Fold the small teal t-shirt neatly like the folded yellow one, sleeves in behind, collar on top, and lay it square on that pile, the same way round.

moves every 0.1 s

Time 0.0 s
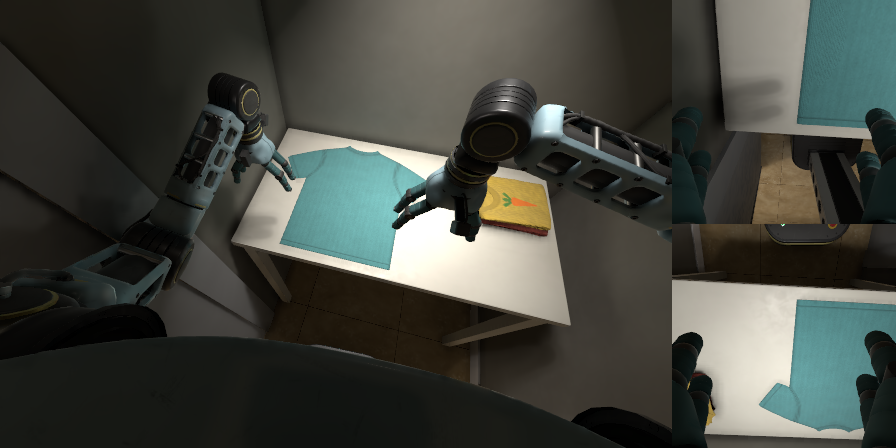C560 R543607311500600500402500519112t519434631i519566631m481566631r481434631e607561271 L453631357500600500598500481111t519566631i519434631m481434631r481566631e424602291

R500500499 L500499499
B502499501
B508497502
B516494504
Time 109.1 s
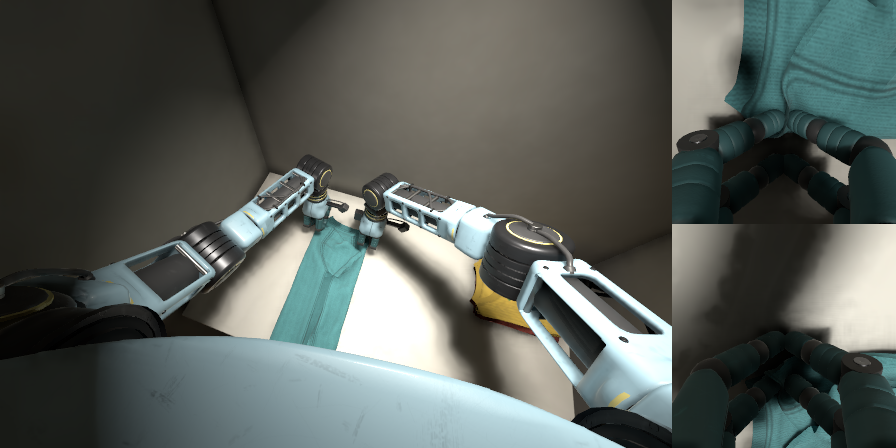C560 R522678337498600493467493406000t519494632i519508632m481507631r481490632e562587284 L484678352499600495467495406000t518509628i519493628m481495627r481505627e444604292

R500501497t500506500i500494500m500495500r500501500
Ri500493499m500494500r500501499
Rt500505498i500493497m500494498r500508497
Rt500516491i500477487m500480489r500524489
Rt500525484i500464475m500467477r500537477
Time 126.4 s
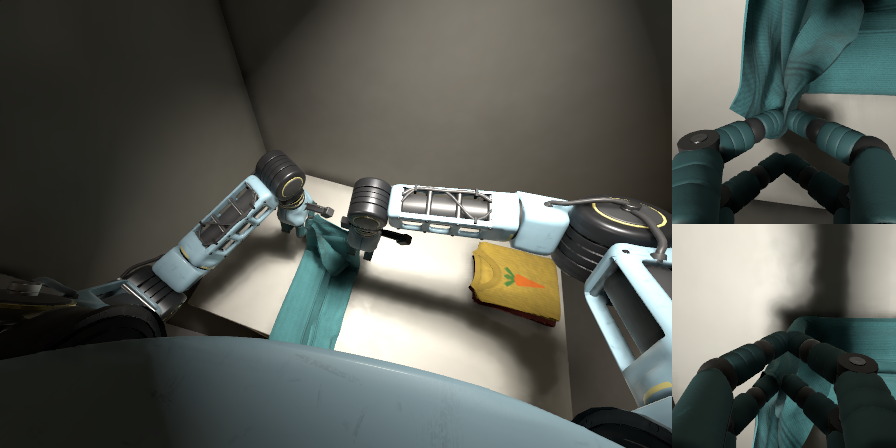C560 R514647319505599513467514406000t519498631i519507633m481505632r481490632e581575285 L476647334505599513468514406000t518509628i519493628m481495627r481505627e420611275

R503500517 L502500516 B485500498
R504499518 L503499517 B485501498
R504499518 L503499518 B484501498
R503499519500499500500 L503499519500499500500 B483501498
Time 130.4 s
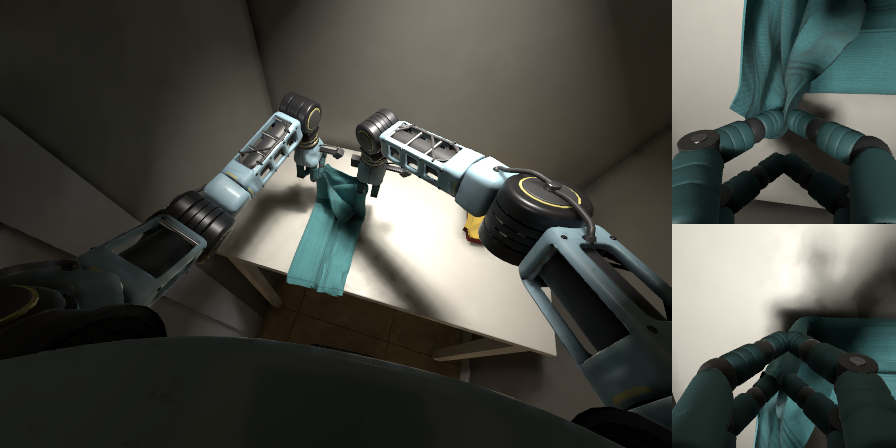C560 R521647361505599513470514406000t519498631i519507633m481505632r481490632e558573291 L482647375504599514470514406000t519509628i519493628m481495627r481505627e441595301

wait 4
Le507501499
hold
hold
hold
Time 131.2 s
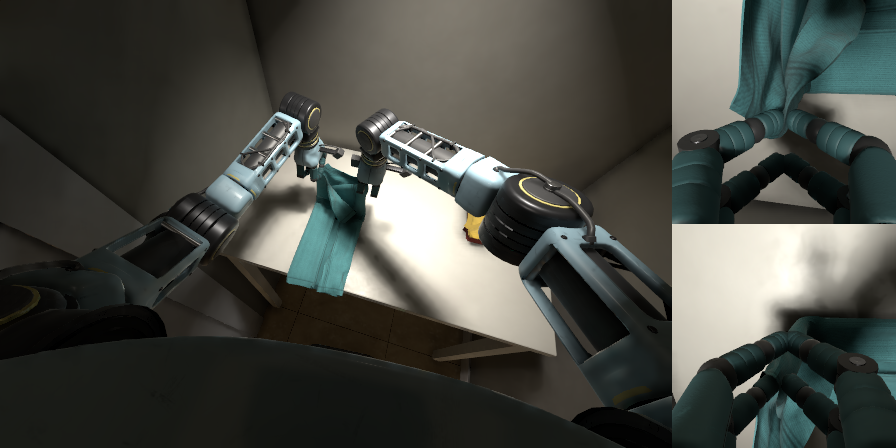C560 R521647361505599513470514406000t519498631i519507633m481505632r481490632e558573291 L482647375505599514470514406000t519509628i519493628m481495627r481505627e442596300

hold
hold
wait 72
R500495495502500500500 L499495495502500500500
R499490492503500499500 L498490491503500499500
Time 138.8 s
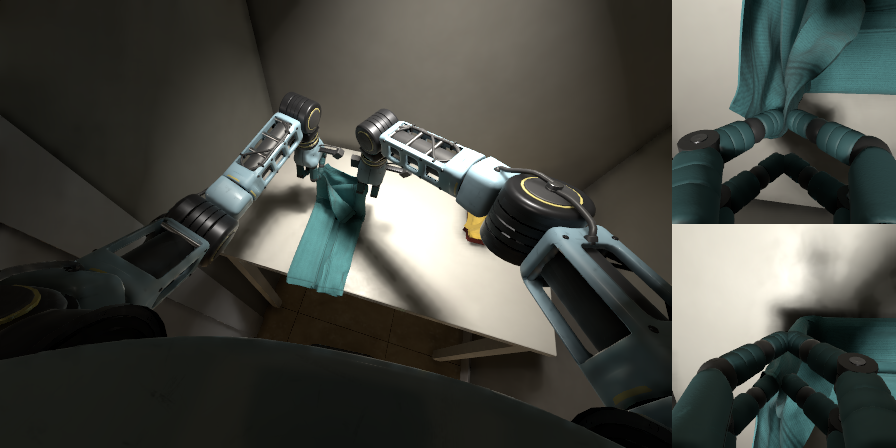C560 R521647361505599514470515406000t519498631i519507633m481505632r481490632e558573291 L482646375505599515470515406000t519509628i519493628m481495627r481505627e442596300

R498486488505500499500 L497486487504500499500
R497484486505500498500 L496485485505500498500
R497484484506500498500 L496484484506500498500
R496484484506500498500 L495485484506500498500
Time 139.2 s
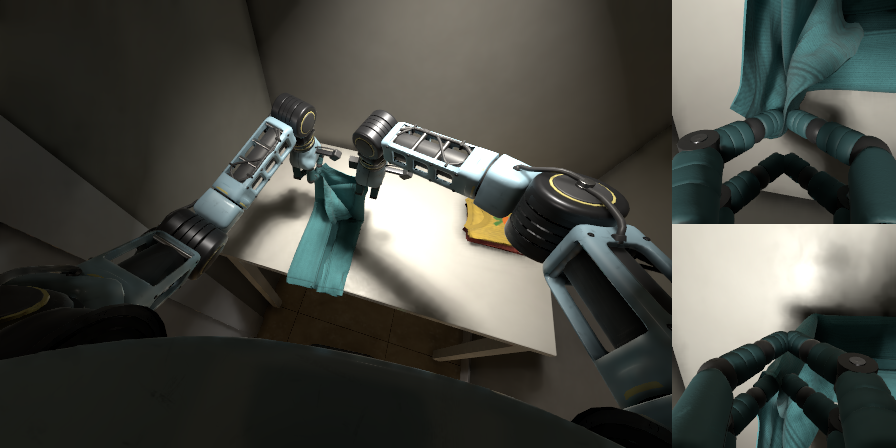C560 R520642357507598521470522407000t519498631i519507633m481505632r481490632e566571291 L480641371507598521470522407000t519509628i519493628m481495627r481505627e437601296

R496484484506500498500 L495485483506500498500
R496485483506500498500 L495486482506500498500
R495486481507499498500 L495487480506499498500
R495488480507499498500 L495488479507500498500
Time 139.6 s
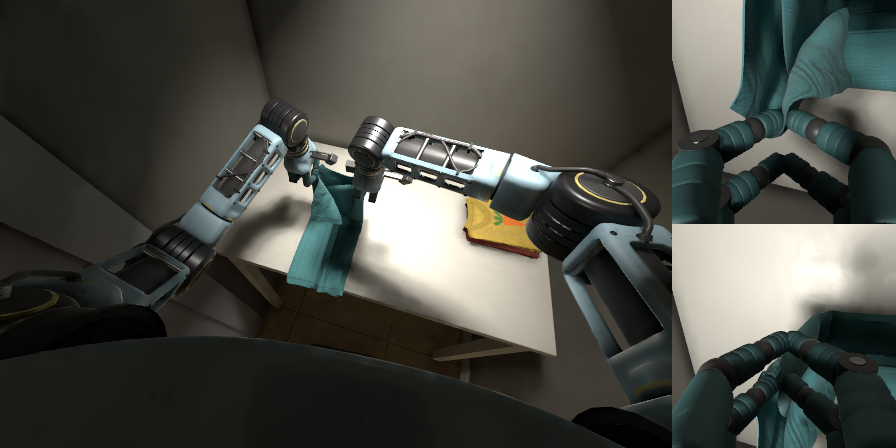C560 R518637352509595528471530409000t519498631i519507633m481505632r481490632e572570290 L479637365509596528471529409000t519508628i519493628m481495627r481505627e431605290

R495492479508499498500 L494491478507500498500
R494495478508500498500 L493495478508500498500
R493500477509500497500 L492500477509499498500
R492503476509500497500 L493504476509500497500
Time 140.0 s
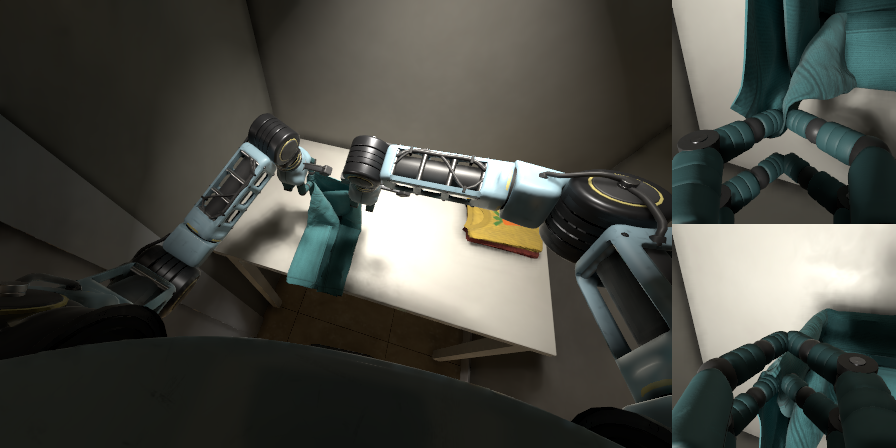C560 R516635345512592538473539412000t519498631i519507633m481505632r481490632e576569289 L476635358511592537473539412000t519508628i519493628m481495627r481505627e425608283

R493508475510500497500 L493507475510500497500
R493511475510500497500 L493510474510500497500
R493514474510500497500m500461468 L493513474510500497500
R493516474510500497500 L493515474510500497500
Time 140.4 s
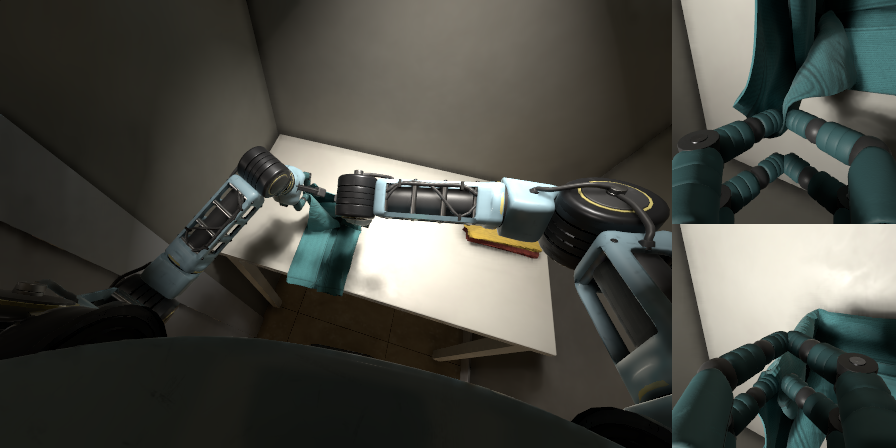C560 R514639338515586548474550417000t519498631i519507633m481505632r481490632e576572289 L474639351514587548474550417000t519508628i519493628m481495627r481505627e417611271

R493517475509500497500e492509499 L493517475509500497500
R493517476508500498500 L493517475509500497500
R493517477507500498500 L493517476507500498500
R493517477506500498500 L494517477507500498500
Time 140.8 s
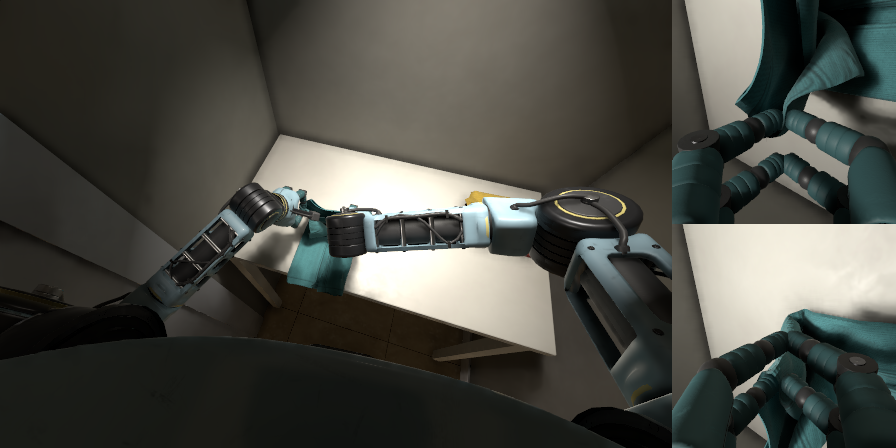C560 R511645330517581556476559423000t519498631i519507633m481505632r481490632e574575288 L472645343517581556476558422000t519508628i519493628m481495627r481505627e410612259

R494517478506500498500 L494517478506501498500
R494517479505500498500 L495517479506501498500
R495517480505500498500 L494517480505500499500
R495516482505500499500 L495516481505500499500
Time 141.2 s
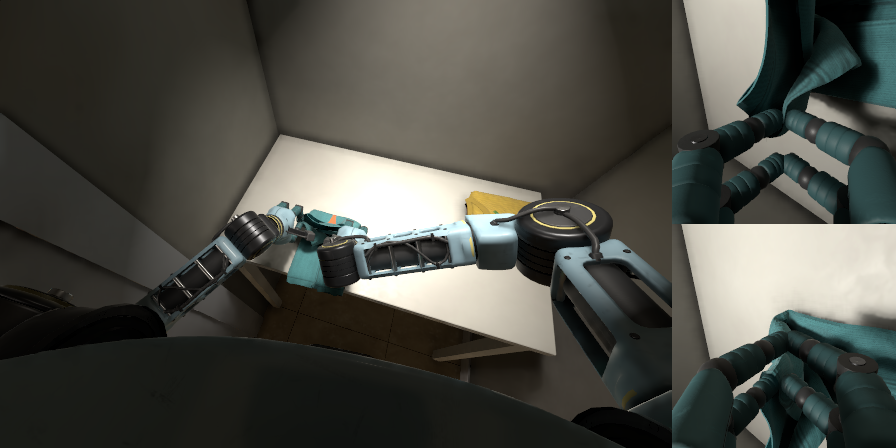C560 R509651324519577561477564426000t519498631i519507633m481505632r481490632e570580287 L470651337519577561477564427000t519508628i519493628m481495627r481505627e406610250

R496515483505500499500 L495516482505500499500
R496514484505500499500 L496515483505500498500
R496513485504500499500 L496514485505500498500
R496513485504500499500 L496513486504500499500
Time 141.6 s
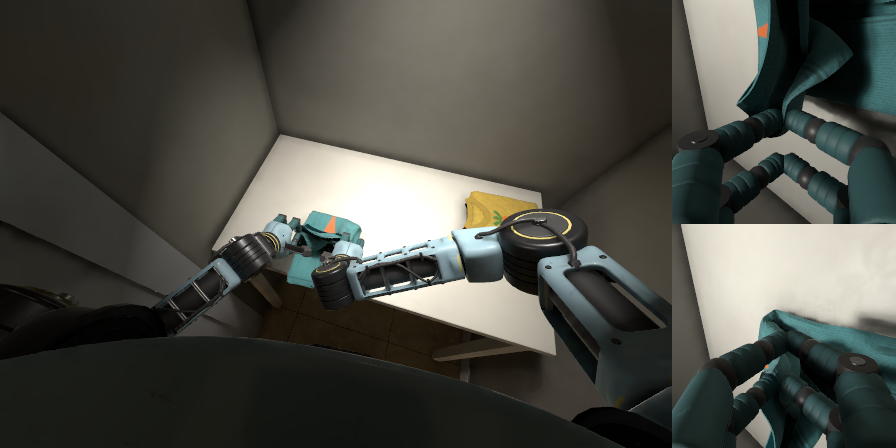C560 R508656319520573565478568430000t519498631i519507633m481505632r481490632e567584286 L468656332520573565478568430000t519508628i519493628m481495627r481505627e404609242

R497512487504500499500 L496512487504500499500
R497510487503500499500 L497510488
R498506492r500543467 L499507491502500499500
R500503495 L500503495
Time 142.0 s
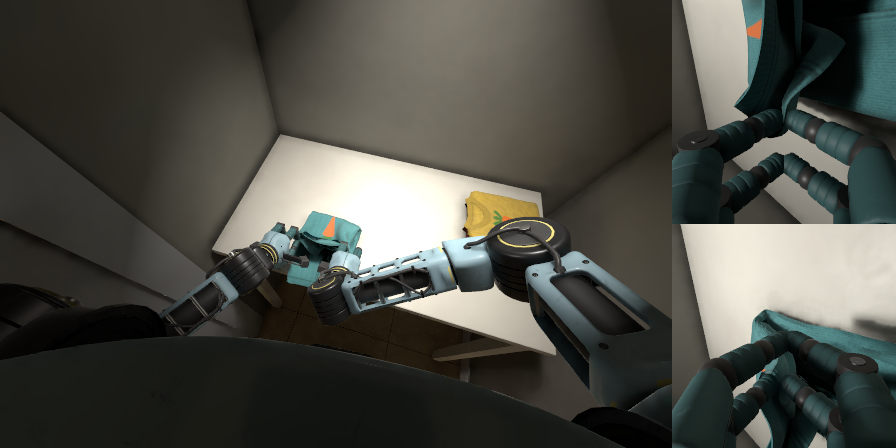C560 R507659316521571567479570432000t519498631i519507633m481505632r481489632e564587285 L467659329521571567479571432000t519508628i519493628m481495627r481505627e404607237

R500501498501500500500
hold
hold
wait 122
R500501496 L500501496501500500500
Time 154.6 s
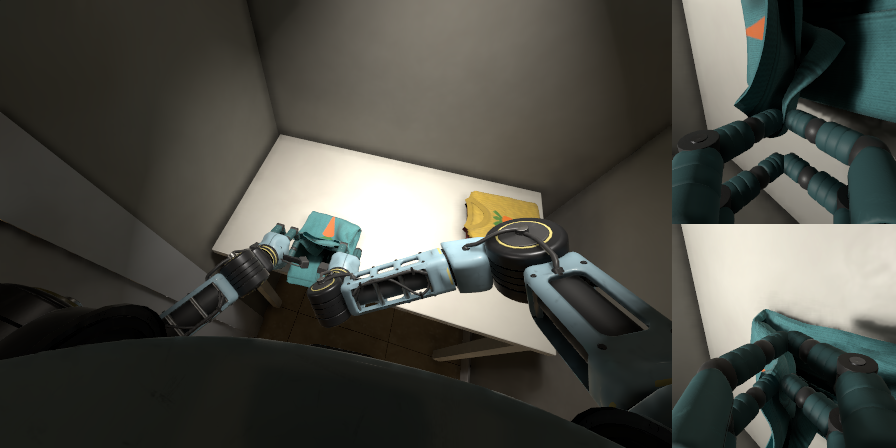C560 R507659316521571568479571433000t519498631i519507633m481505632r481490632e564587284 L467659328521571567479571432000t519508628i519493628m481495627r481505627e403607237

R500503493 L499503493
R499505491501500499500 L498505490502500500500
R498506489502500499500 L497506488
R498507488 L497507487502500500500
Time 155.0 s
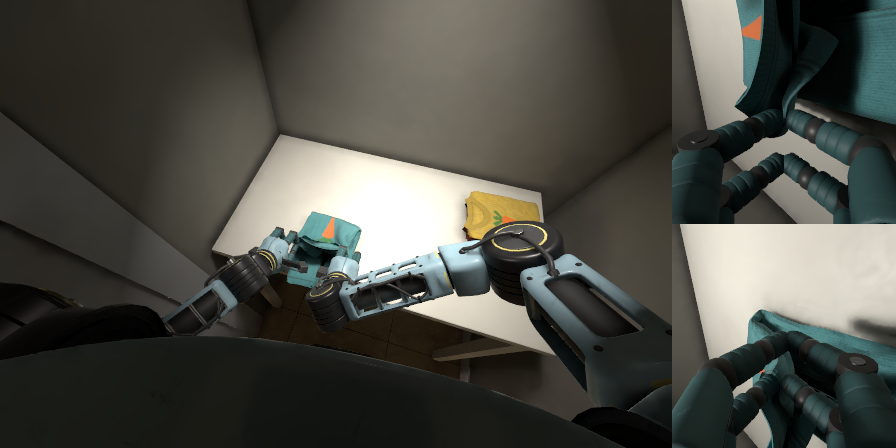C560 R506660314521570568479572433000t519498631i519507633m481505632r481490632e563589284 L466660326521570569479572434000t519508628i519493628m481495627r481505627e403606234

R498508487502500500500 L497507487
R497509487502500500500 L497508487502500499500
R497510487502500499500 L497509487502500499500
R497511487502500499500 L497511487
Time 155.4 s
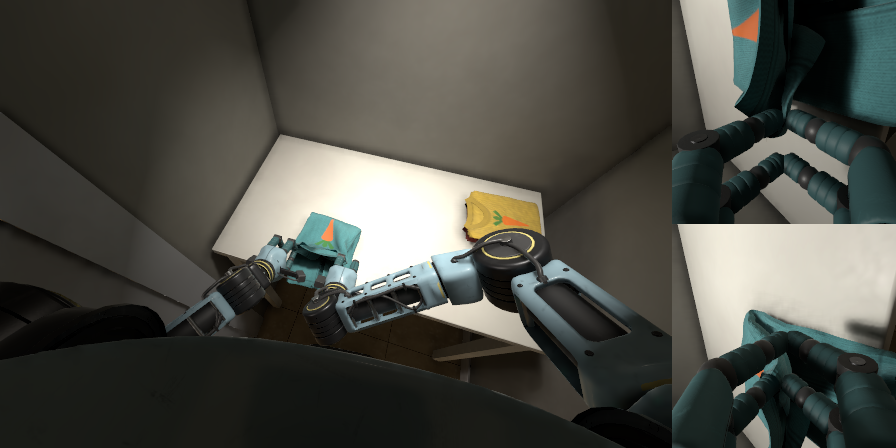C560 R505663310522568570479573435000t519498631i519507633m481505632r481490632e560592282 L465663322522568570480573435000t519508628i519493628m481495627r481505627e404605229

R497511488502500499500 L497512487502500500500
R497512488502500500500 L497512488502500500500
R497512489502500500500 L497512489502500500500
R498513489502500500500 L497512489502500499500
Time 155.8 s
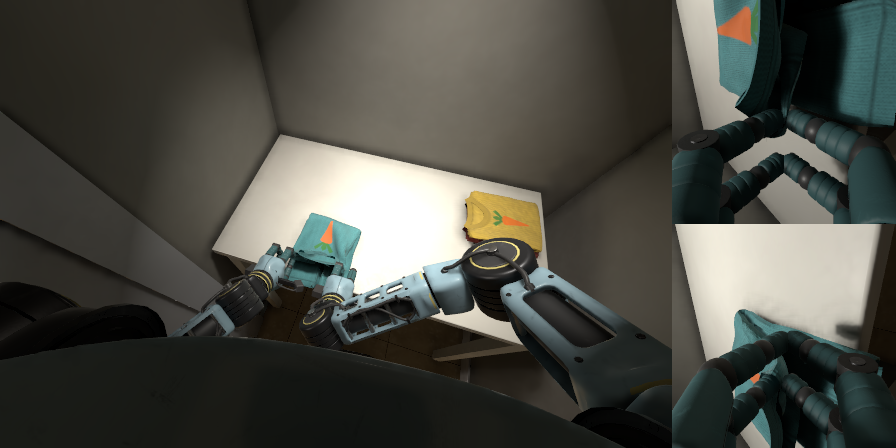C560 R504667306522566571480575437000t519498631i519507633m481505632r481490632e558595280 L464667319522567571480575437000t519508628i519493628m481495627r481505627e405604225

R498513490 L498512490
R498512491502500500500 L498512491502500500500
R499511492 L499512492
R499510493501500499500 L499511493
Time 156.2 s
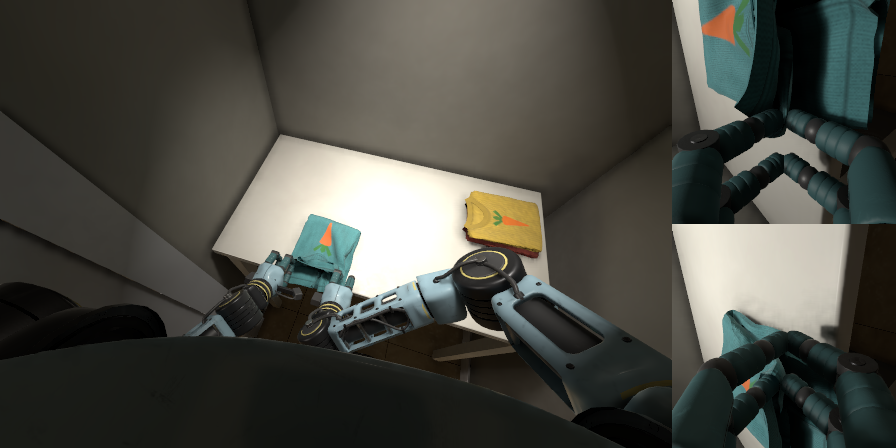C560 R503671304523565573480576438000t519498631i519507633m481505632r481489632e555597277 L463671316523565572480576438000t519508628i519493628m481495627r481505627e408604221

R499509494 L499509493501500500500
L499506495
R500503497
hold
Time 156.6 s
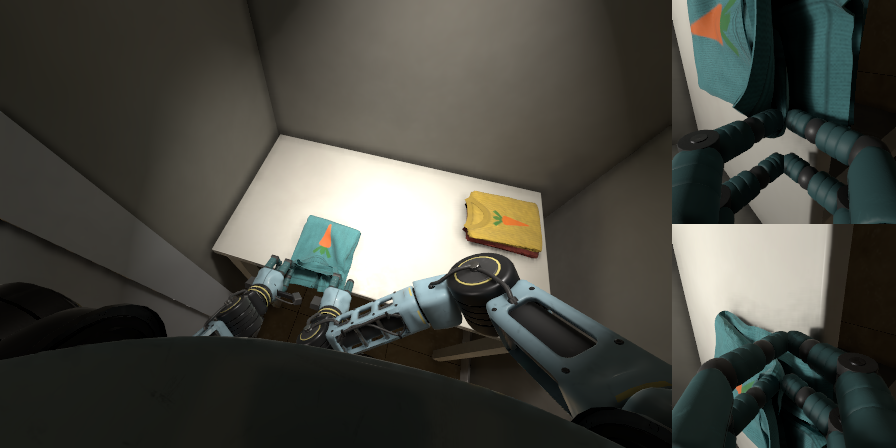C560 R503674302523564573481576438000t519498631i519507633m481505632r481489632e554599276 L463674315523564573480577439000t519508628i519493628m481495627r481505627e410604219

hold
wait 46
R502499499
R503499498
R504499498
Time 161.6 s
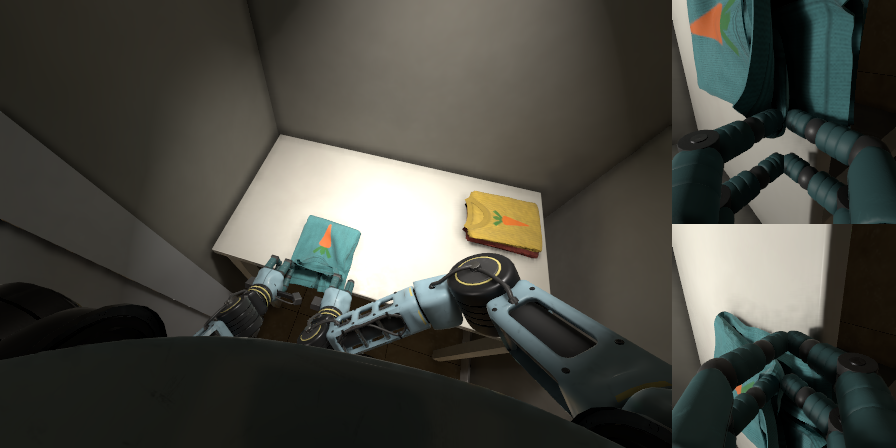C560 R503674302523565573481576438000t519498631i519507633m481505632r481489632e554599276 L463674315523564573480577439000t519508628i519493628m481495627r481505627e410604219

R504500498t500527481m500462468r500542468
R503500498t500518488i500468477m500471479r500534478 L501500498t500486493i500524486m500520488r500480488
R501500497t500501496i500490492m500492493r500513492 L500500498t500498500i500507497m500503499r500496499
R500500497t500488500i500507498m500509499r500497498 L500500497t500507503i500493502m500490503r500509503
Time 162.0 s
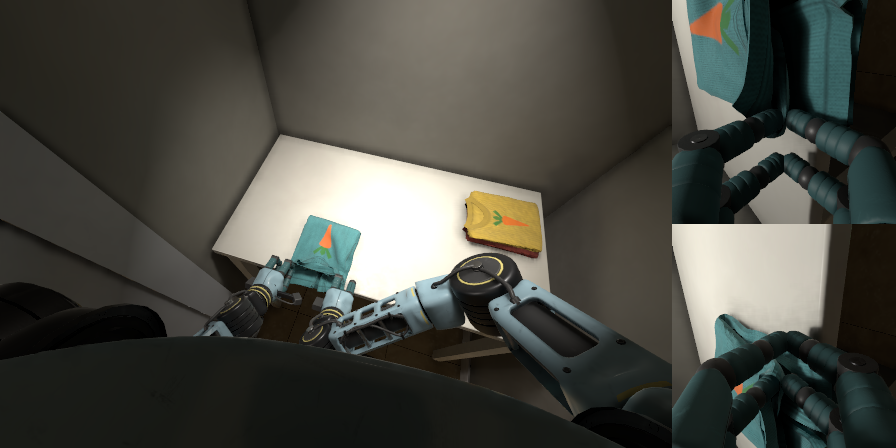C560 R504674302523565573481576438000t519496631i519506632m481505631r481490632e555599276 L463674314523564573480577439000t519508628i519492629m481495628r481506627e410604219

R500500497t500488500i500510499m500511500r500494499 Lt500509504i500491503m500489504r500511504
R500501497m500512501r500492500 L500500497t500509503i500489503m500491503
Ri500506501m500507501r500494501 Lt500504501i500494502r500506502
R500501497m500502500r500498500 L500500497
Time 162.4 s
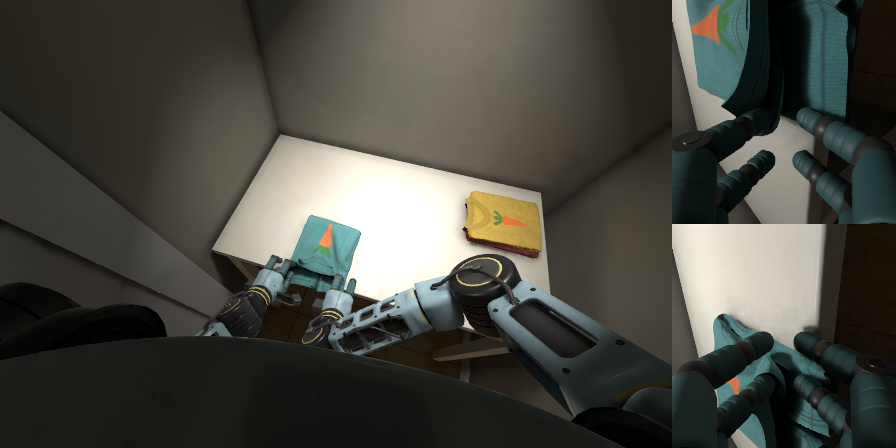C560 R504674301523565573481576438014t519485631i519515631m481516631r481484631e554599276 L462674314523564573480577439017t519517632i519484631m481485631r481515631e410604219

R500500497 L500500497
R499500495 L499500495t500499500i500501500
R499499493 L498499493
R498499491 L498499491
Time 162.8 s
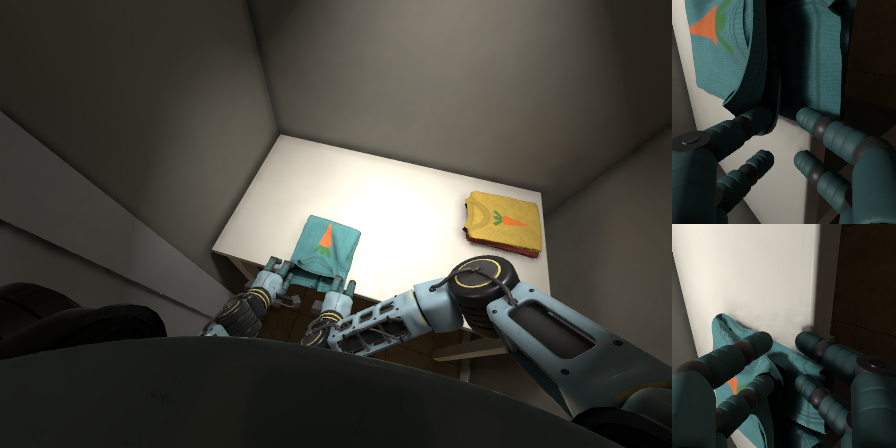C560 R503675300523565573481576438015t519484631i519516631m481516631r481484631e554600275 L462674313523564573480577439016t519516631i519484632m481485631r481516631e410603217

R498499490 L498499490
R498499490e500506495 L498499490
R498499491e502508493 L498499490
R498499491 L498499491
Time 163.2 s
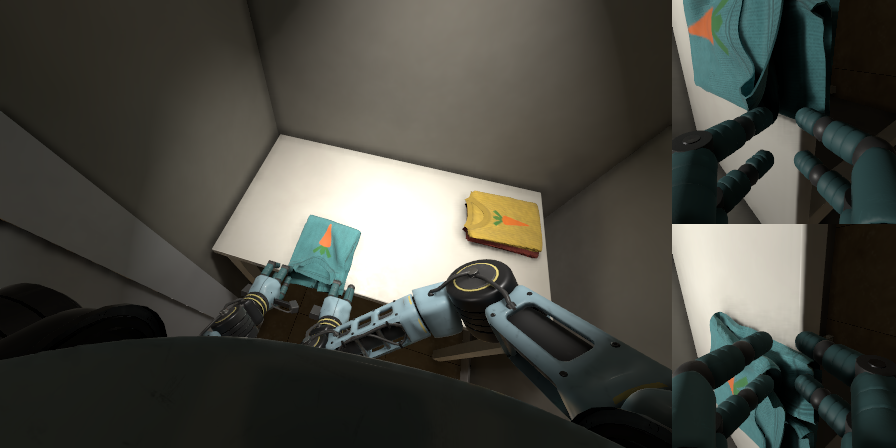C560 R502674297523565573481576438015t519484631i519516631m481516631r481484631e554601274 L461674310523564573480577439015t519516631i519484631m481485631r481516631e410602215

R498499491 L498499491
R498499490 L498499491
R498499490 L498499490
R498499490 L498499490
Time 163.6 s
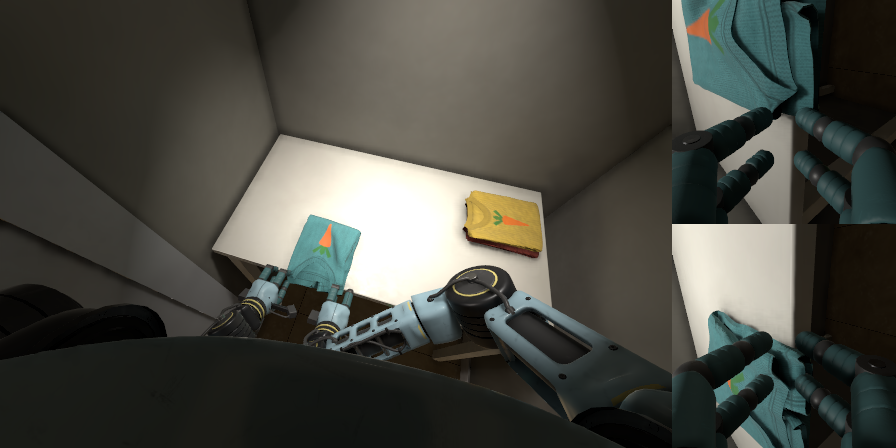C560 R501674294523565573481576438015t519484631i519516631m481516631r481484631e554602272 L460674307523564573480576439015t519516631i519484631m481485631r481516631e410600212

R498499491 L498499490
R498499491 L498499491
R498499491 L498499491
R497499490 L498499491
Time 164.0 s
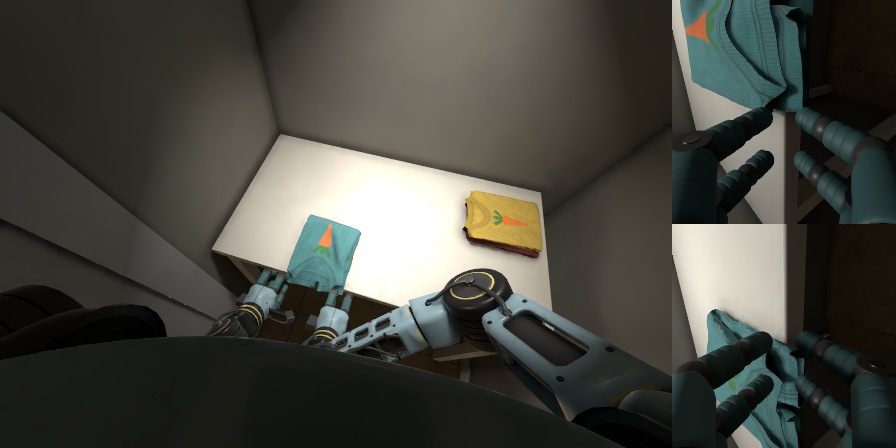C560 R501673291523564573481576438015t519484631i519516631m481516631r481484631e553603271 L459673304523564573480577439015t519516631i519484631m481485631r481516631e411598209

R497499490 L498499490
R498499490 L498499490
R499499491e500505494 L498499491
Re501504494 L499499494
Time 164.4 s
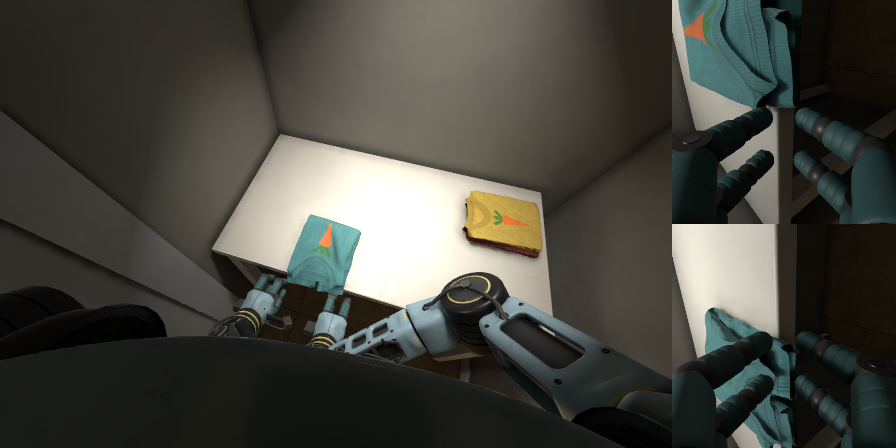C560 R500673288523564573481576438015t519484631i519516631m481516631r481484631e552604270 L458673301523564573480576439015t519516631i519484631m481485631r481516631e412596206

R500500497
hold
hold
hold
R500500500501500500500t500496500i500503500m500503500r500497500 L501500500t500503500i500497500m500496500r500503500
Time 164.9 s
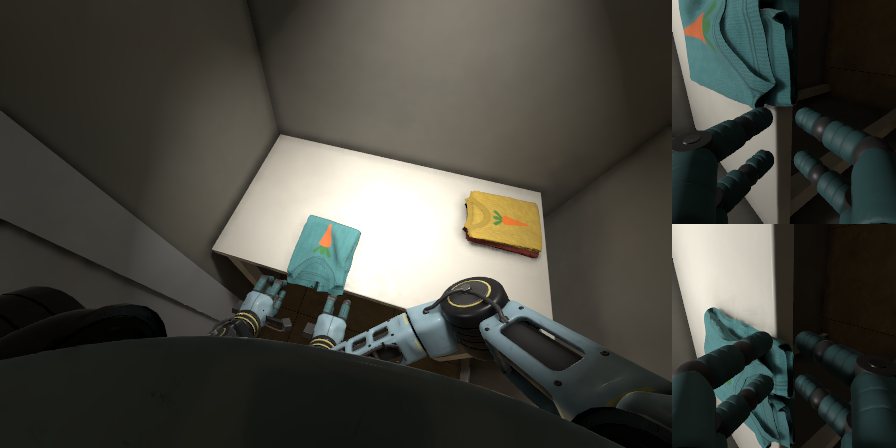C560 R499673287523565573481576438015t519484631i519516631m481516631r481484631e552605269 L458673300523564573480577439015t519516631i519484631m481485631r481516631e413596206

R500501500t500494500i500506500m500506500r500494500 L501501500501500499500t500505500i500495500m500494500r500505500
R500502500t500494500 L502502500t500506500i500494500m500494500r500506500
R501503501501500500500t500495500i500506500m500505500r500494500e502504496 L502503500
R501504501t500496500i500505500m500505500r500495500 L502503501501500500500t500505500i500495500m500495500r500505500
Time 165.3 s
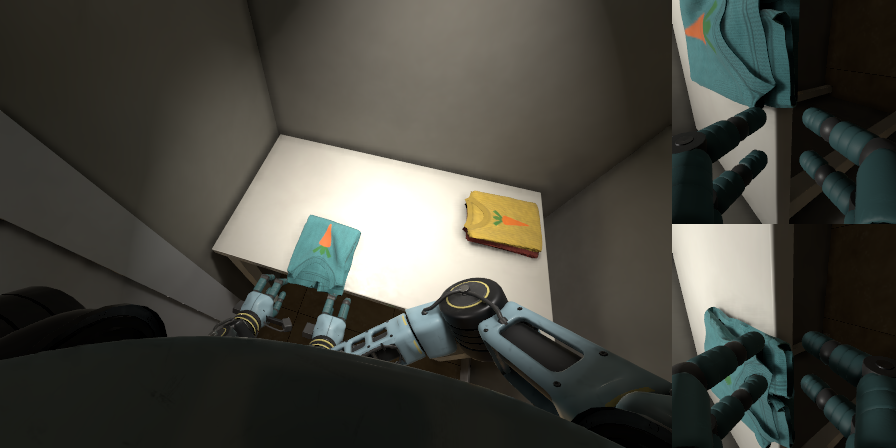C560 R499674288523564573481577439027t519478631i519521631m481522631r481478631e552605269 L458674300523564574481577439026t519521631i519479631m481479631r481521631e414596205

R501504502502500500500t500494500i500506500m500506500r500494500 L502504501t500505500i500495500m500495500r500505500
R501504502i500505500r500495500 L503504502502500500500t500506500i500494500m500494500r500506500
R501504502t500495500i500505500m500505500r500495500e500504494 L503504501m500495500
R501504502502500499500t500495500i500505500m500505500r500495500e501504494 L503504501502500499500t500505500i500494500m500494500r500506500
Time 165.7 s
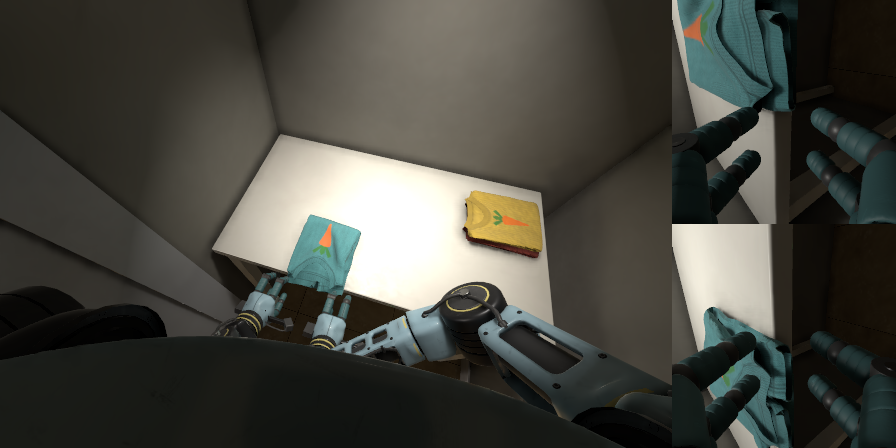C560 R499675288523563574481578440038t519473631i519527631m481527631r481473631e552606267 L459675301523563575481578440036t519527631i519474632m481474631r481526631e416597205

R501505502t500495500i500506500m500506500r500494500e500504494 L503505501t500504500i500495500m500495500r500505500
R500505502t500495500i500506500m500505500r500495500e499504494 L503505502502500499500t500506500i500494500m500494500r500506500
R500505502502500500500t500495500i500506500m500506500r500494500e500504494 L503505502i500495500m500495500r500505500
R500505502t500495500i500505500m500505500r500495500e501505492 L503505502502500500500t500506500i500494500m500494500r500506500
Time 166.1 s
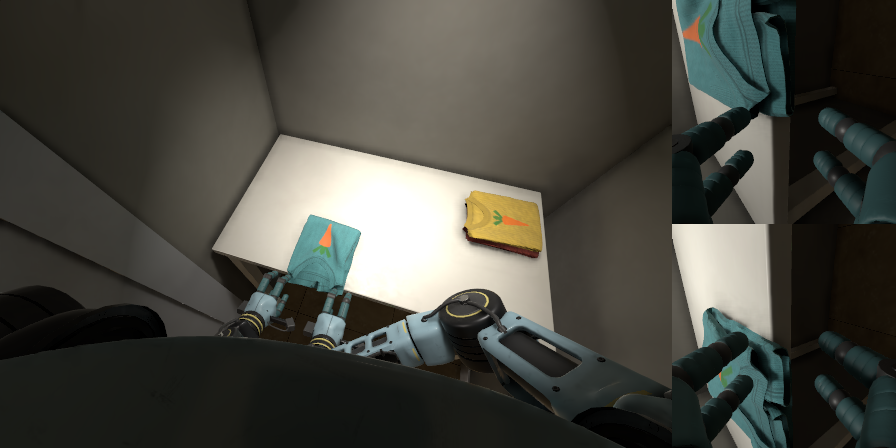C560 R499677290524561576482579442051t519466631i519533631m481533631r481467631e552608265 L460677302524561576482580442049t519533631i519468632m481467631r481533631e420598205

R501505502502499500500t500495500i500505500m500506500r500494500e501505492 L503505501i500495500m500495500r500505500
R501505502t500495500i500505500m500505500r500495500 L503505501502500500500t500506500i500494500m500494500r500506500
R501505501502500499500t500495500i500506500m500506500r500494500 L502504501t500505500i500494500m500494500r500506500
R501505501t500496500 L502504502t500505500i500495500m500495500r500505500
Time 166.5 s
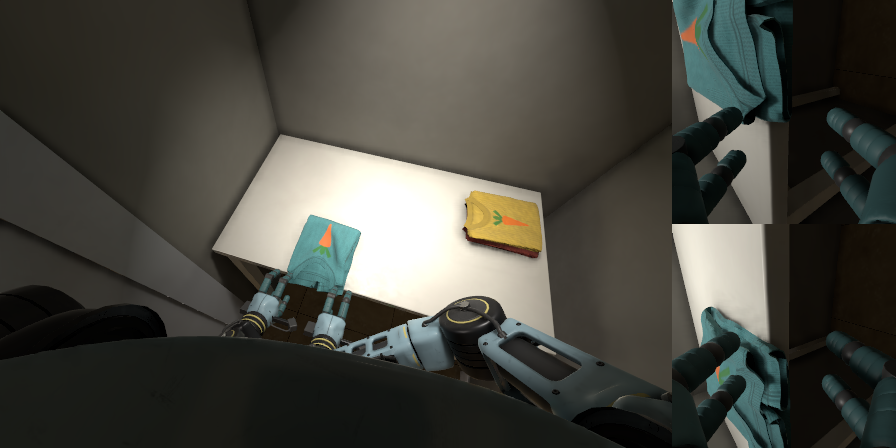C560 R499679290524559577482580443062t519461631i519539631m481539631r481461631e552609263 L460679302524559577482581444061t519539631i519462632m481461631r481539631e424600204

R500504502 L502504502501500499500
R500503502501500500500 L502504501
R500503502e500503495 L502503501501500499500
R501503501501500500500e502505493 L502503501501500500500
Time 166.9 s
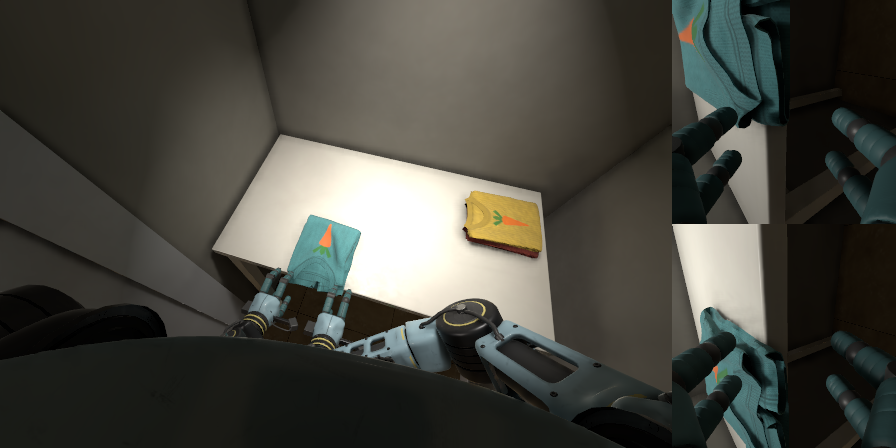C560 R499680291524558577483581444067t519458631i519541631m481541631r481458631e551610262 L461680303524558578483581444067t519542631i519459632m481459631r481541631e426601204

R501503501501500500500e502505492 L502502501
R502502502 L502501502501500500500
R502501504 L502500504
R502500506 L502500506
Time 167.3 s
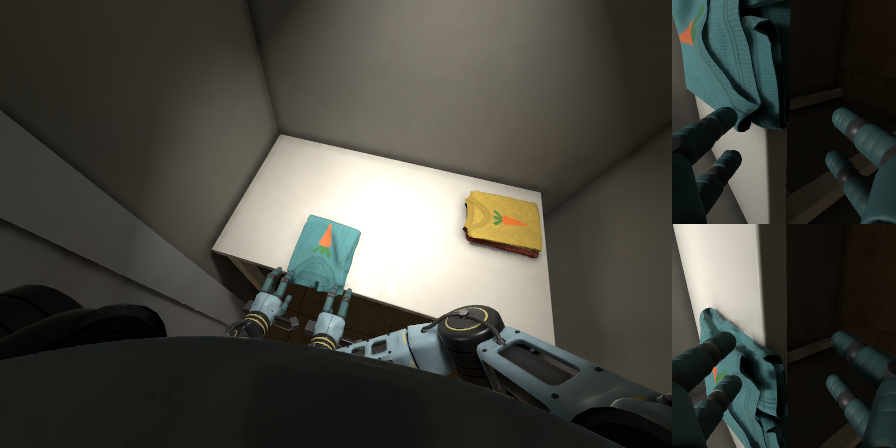C560 R500681292524558578483582445067t519458631i519542631m481542631r481458631e551611260 L461681304525557578483582445067t519542631i519459632m481459631r481541631e428601205

R503500507 L503500507
R503500508 L503500508
R504500509 L504500509
R504499510 L504499510
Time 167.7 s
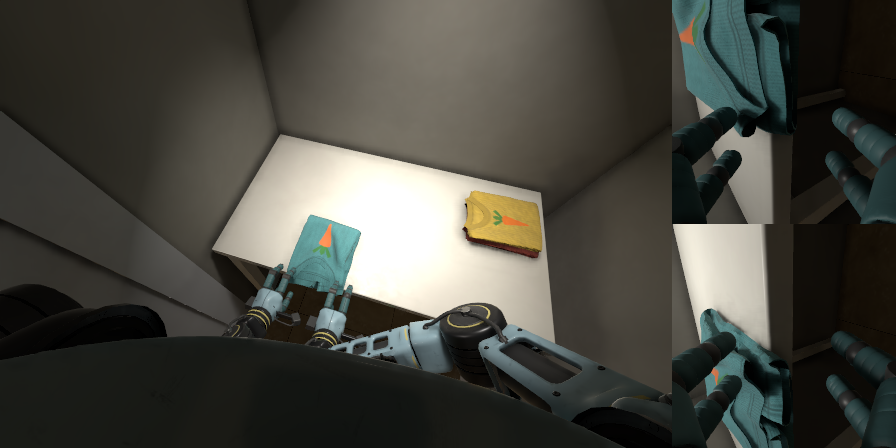C560 R500681294524558578482582445067t519458631i519542631m481542631r481458631e552610261 L462681307525557578483582445067t519542631i519459632m481459631r481541631e427603207

R504499511 L504500511
R504499511 L504499511
R504500510 L504500510
R503500509 L503500509
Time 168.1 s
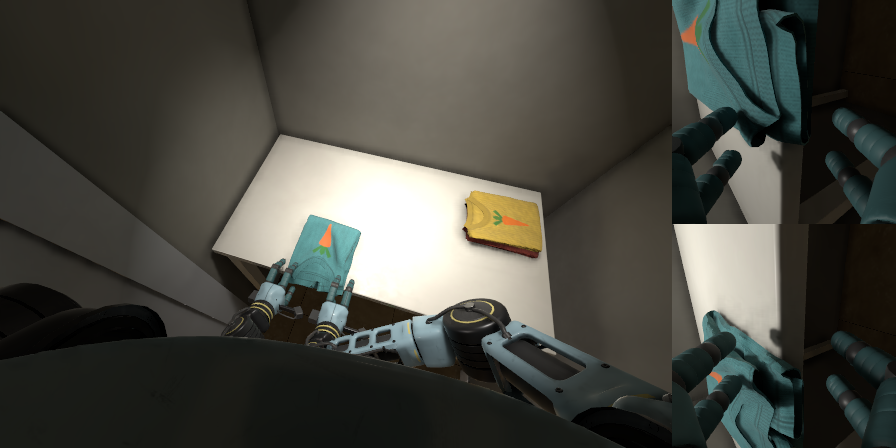C560 R502681298524558578483582445067t519458631i519542631m481542631r481458631e553610262 L463681310524557578483582445067t519542631i519459632m481459631r481541631e425605210

R503500508 L503500508
R503499508 L503499507
R503500506 L503499506
R502500504 L502499504
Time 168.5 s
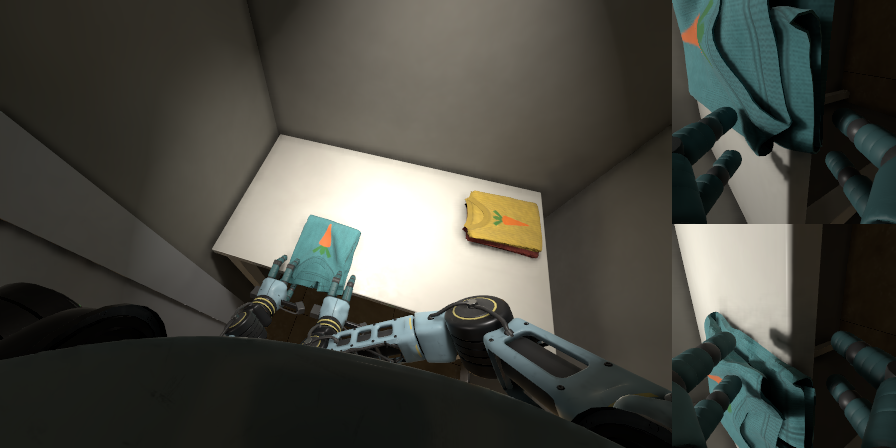C560 R502681301524558578482582445067t519458631i519542631m481542631r481458631e554609263 L464681313524557578483582445067t519542631i519459632m481459631r481541631e424606213

hold
hold
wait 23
Rt500501500i500499500m500499500r500501500 Lm500501500r500499500
R500500498t500506500i500492500m500491500r500509500 L500500498t500495499i500508499m500509499r500491499
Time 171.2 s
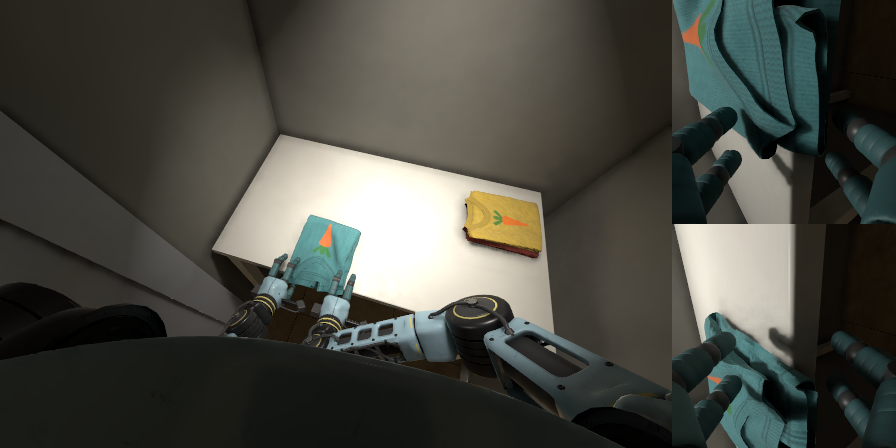C560 R503681302524558578483582445066t519459631i519541631m481541631r481459631e554609264 L464681314525557578483582445067t519542631i519459632m481459631r481541631e424607213

Rt500505500i500496500m500496500r500505500 L500501498t500496500i500504500m500504500r500496500
R500501497t500507499i500490499m500489499r500511499 Lt500495500i500504500m500505500r500495500
R500501497t500516497i500476495m500477495r500524495 L500501498t500497500i500505500m500505500r500495500
Rt500504500i500495500m500494500r500505500 L500501498t500491499i500514498m500515498r500485498
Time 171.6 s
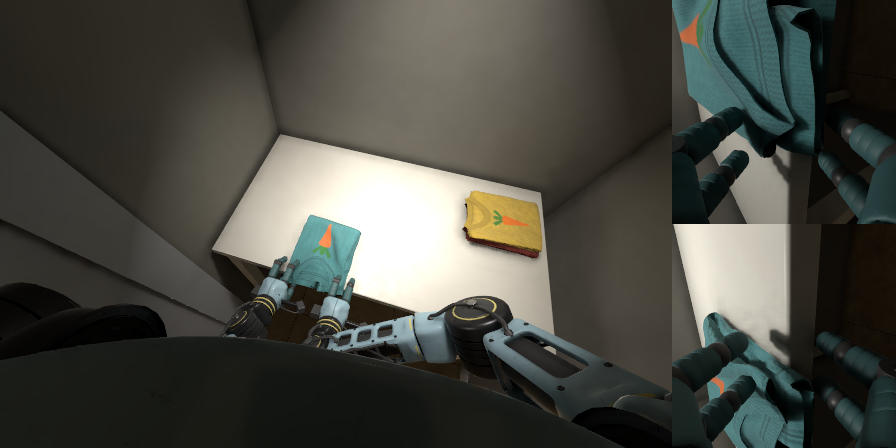C560 R502681301524558578483582445039t519471630i519526630m481526630r481475629e554609263 L464681313525557578483582445055t519537631i519465631m481466631r481534631e424607213

R500501498t500511499i500485497m500485497r500515497 L500501497t500496500i500504500m500503500r500497500
R500501498t500498502i500506502m500506502r500494502 L500501497t500492499i500510498m500510498r500490498
R500501498 Lt500487498i500517496m500517496r500483496
R500501498r500492502 L500501498t500488498i500516496m500516496r500484496
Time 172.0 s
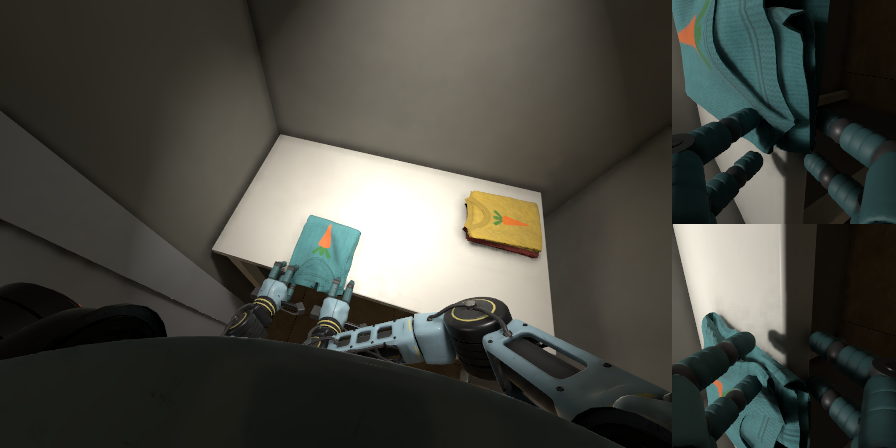C560 R502682300524558578483582445039t519472631i519527631m481527631r481473631e553609263 L464682312525557578483582445030t519525630i519479629m481480629r481520629e425606212

R500501498 Li500511498m500511498r500489498
Lt500496500i500505500m500503500r500497500
Rr500499500 Lt500499501i500502501m500499502r500501502
Rt500501500i500498500m500499500r500501500 Lt500500501m500498502r500502502
Rt500505499i500493499m500493499r500507499 Lt500502501i500500501m500495502r500505502
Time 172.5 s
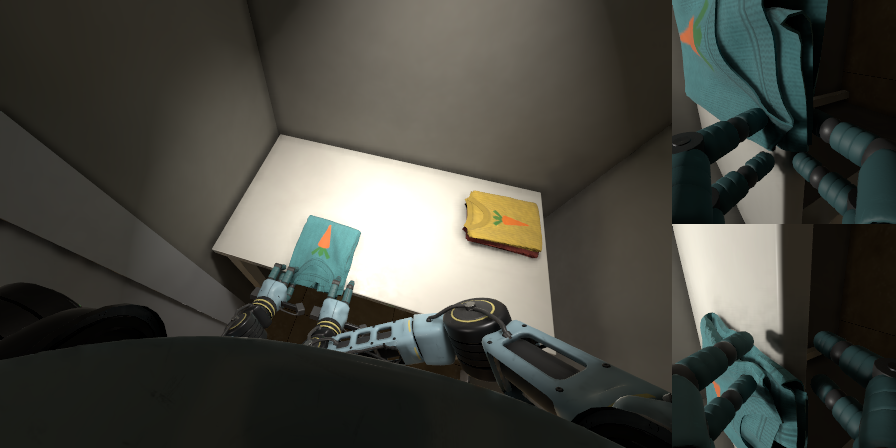C560 R502682300524558578483582445041t519471631i519529631m481529631r481471631e553610263 L464682312525557578483582445022t519520630i519481630m481485629r481515629e425606212

Rt500501500i500499500m500499500r500501500 Lt500505501i500496501m500492502r500509502
Rt500505499i500493499m500493499r500507499 Lt500507501i500493501m500489502r500511502
Rt500499500i500501500m500501500r500499500 Li500493501
Li500493501
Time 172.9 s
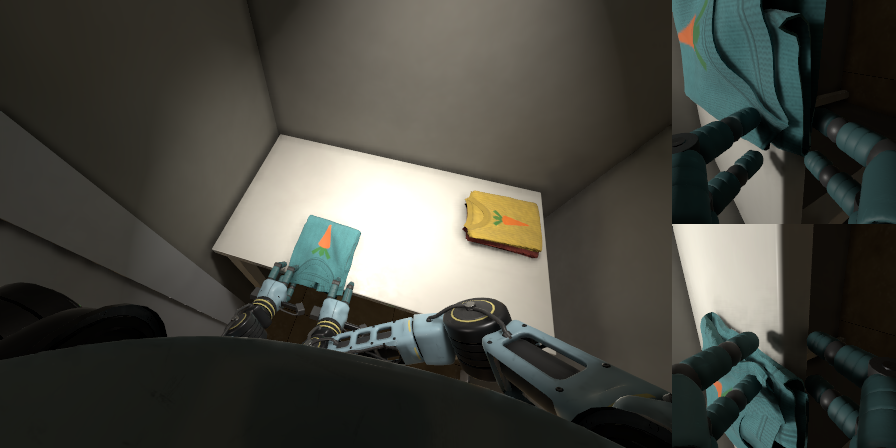C560 R502682300524558578483582445034t519474631i519524631m481524631r481474631e553610263 L464682312525557578483582445035t519526631i519475631m481475631r481525631e425606212

Ri500503500 Lr500503500
Li500497500
Ri500499500 Li500501500m500501500r500499500
Rt500505499i500492499m500493499r500507499 Lt500494499i500511498m500509498r500490498
Rt500503500i500498500m500498500r500503500 Lt500489497i500519495m500518495r500481495
